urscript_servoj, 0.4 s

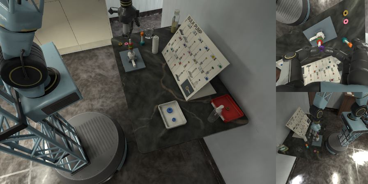R joints 5 27 26 122 -19 35 -9, 574 160 953, 0 0 -100, 72 69 1, 10, tips 0 -19 158, 30 100 174, 0 15 160, -30 107 171. Torso joints 512. Camera 202 -561 1551, 27 48 -83, 84 -54 -4
servoj([0.0798, 0.4638, 0.4498, 2.1259, -0.3362, 0.6157, -0.1574])
rq_move(238)
set_thumb([0.000, -0.019, 0.158])
set_index([0.030, 0.100, 0.174])
set_middle([0.000, 0.015, 0.160])
set_ring([-0.030, 0.107, 0.171])
set_torso([0.512])

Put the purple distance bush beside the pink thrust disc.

servoj([0.0082, 0.5397, 0.4531, 2.0304, -0.3679, 0.6064, -0.0772])
rq_move(255)
set_thumb([0.000, -0.015, 0.156])
set_index([0.030, 0.095, 0.176])
set_middle([0.000, 0.009, 0.157])
set_ring([-0.030, 0.107, 0.170])
set_torso([0.513])
